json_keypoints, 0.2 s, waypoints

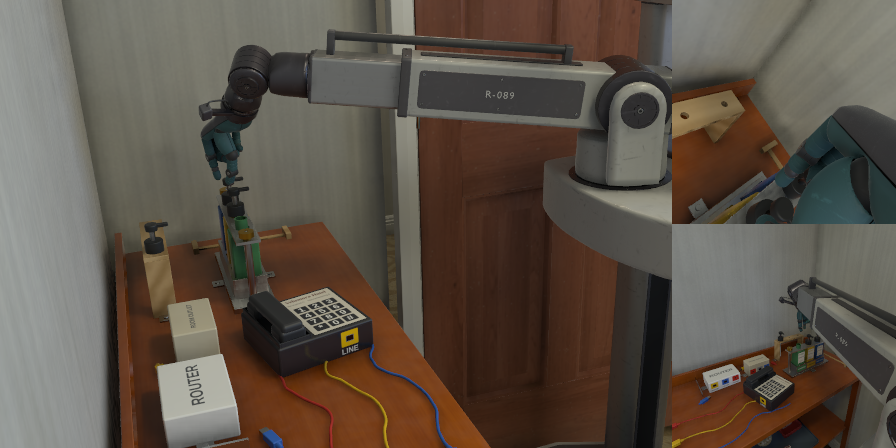R 653 -339 230, 0 0 -100, 35 -94 0, 12, tips 16 25 121, 16 67 123, 6 36 86, -8 31 77, -18 32 69. Base. Camera 859 1041 666, -27 -89 -37, -95 31 -7
{"arm": {"points": [652.7, -339.1, 350.0, 647.2, -324.5, 229.9, 658.2, -354.3, 230.0], "thumb": [15.6, 24.5, 121.2], "index": [15.7, 66.9, 122.6], "middle": [6.2, 35.7, 85.8], "ring": [-8.3, 31.3, 77.1], "little": [-18.1, 32.3, 69.2]}, "base": [0.0, 0.0, 0.000]}

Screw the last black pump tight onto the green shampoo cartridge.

{"arm": {"points": [709.3, -326.0, 341.9, 703.1, -309.1, 221.9, 715.4, -343.5, 221.9], "thumb": [15.1, 22.5, 121.8], "index": [15.1, 72.6, 122.6], "middle": [6.2, 36.1, 87.4], "ring": [-8.5, 31.2, 77.3], "little": [-17.9, 32.3, 71.0]}, "base": [0.0, -0.1, 0.000]}
